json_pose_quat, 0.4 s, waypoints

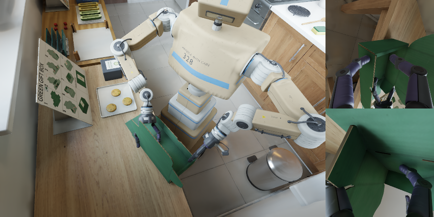R 511 40 780, 57 60 -56, -81 51 -28, 85, tips 0 -51 146, 0 50 147. L 440 248 830, 66 -17 -74, 75 2 66, 42, tips 0 29 146, 0 -29 147. Base. Camera 778 284 1608, -47 -33 -82, -65 76 7
{"right": {"position": [0.511, 0.040, 0.780], "rotation": [0.455, -0.482, 0.741, 0.108], "gripper": 0.085, "thumb": [0.000, -0.051, 0.146], "index": [0.000, 0.050, 0.147]}, "left": {"position": [0.440, 0.248, 0.830], "rotation": [0.309, 0.674, 0.643, 0.191], "gripper": 0.042, "thumb": [0.000, 0.029, 0.146], "index": [0.000, -0.029, 0.147]}, "base": [0.000, 0.000, 0.000]}

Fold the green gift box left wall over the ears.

{"right": {"position": [0.503, 0.020, 0.788], "rotation": [0.445, -0.482, 0.748, 0.097], "gripper": 0.097, "thumb": [0.000, -0.052, 0.147], "index": [0.000, 0.061, 0.146]}, "left": {"position": [0.438, 0.244, 0.828], "rotation": [0.283, 0.690, 0.645, 0.169], "gripper": 0.031, "thumb": [0.000, 0.024, 0.146], "index": [0.000, -0.024, 0.147]}}
